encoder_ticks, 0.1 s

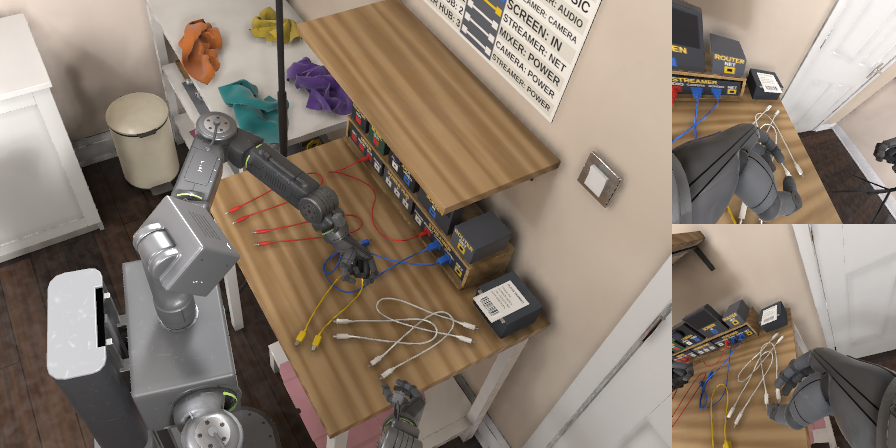R joints 82 75 -90 129 93 -34 80, 428 -125 190, -21 86 -47, 92 1 -40, 18, tips 13 24 105, 20 55 105, 6 54 106, -8 34 55, -18 33 50. L joints 89 75 -98 128 95 -32 79, 429 123 188, -22 -85 -47, -92 1 40, 10, tips 15 -23 91, 15 -56 92, 6 -36 62, -8 -34 55, -18 -32 50. Torso joints 665. Base. Camera 131 -609 1395, 19 59 -78, 97 -25 4
2982,2898,1025,3513,3110,1661,2964,18,13,24,105,20,55,105,6,54,106,-8,34,55,-18,33,50,3066,2900,928,3509,3130,1685,2947,10,15,-23,91,15,-56,92,6,-36,62,-8,-34,55,-18,-32,50,665,0,0,2048

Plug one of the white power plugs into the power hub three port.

2983,2895,1025,3513,3105,1659,2970,18,13,24,105,20,55,105,6,54,105,-9,34,55,-18,33,50,3065,2903,928,3508,3135,1687,2940,10,15,-23,91,15,-56,92,6,-36,62,-8,-34,55,-18,-32,50,665,-1,-9,2031
